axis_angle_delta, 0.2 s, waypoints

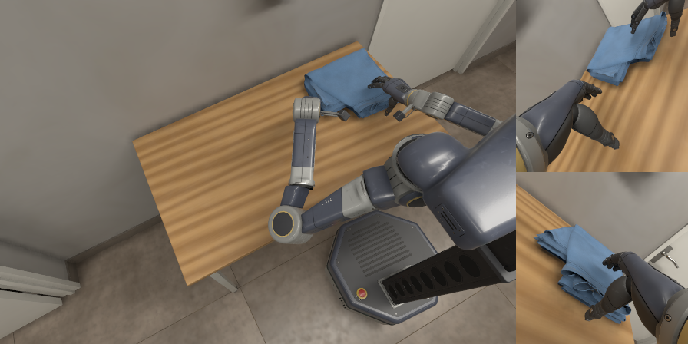R 481 -71 870, 39 6 -92, 91 10 39, 96, tips 15 -12 123, 21 106 124, 4 107 125, -13 107 121, -28 104 102. L 465 221 928, 1 0 -100, -82 57 -1, 96, tips 15 12 123, 21 -104 125, 4 -107 126, -13 -107 122, -28 -101 104. Base. Camera -60 575 1794, 44 -12 -89, -39 -92 -7

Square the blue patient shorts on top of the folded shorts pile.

right position: -0.9 -0.1 2.5; rotation: 0.19 -0.98 0.01 0.6; thumb: 0.0 0.0 0.0; index: 0.0 0.0 0.0; middle: 0.0 0.0 0.0; ring: 0.0 0.0 0.0; little: 0.0 0.0 0.0
left position: -2.0 0.7 1.1; rotation: 0.10 0.89 -0.44 0.8; gripper: 9.5; thumb: 0.0 0.0 0.0; index: 0.0 -0.2 0.0; middle: 0.0 0.0 0.0; ring: 0.0 0.0 0.0; little: -0.1 -0.3 -0.2
base: 0.0 0.0 0.0
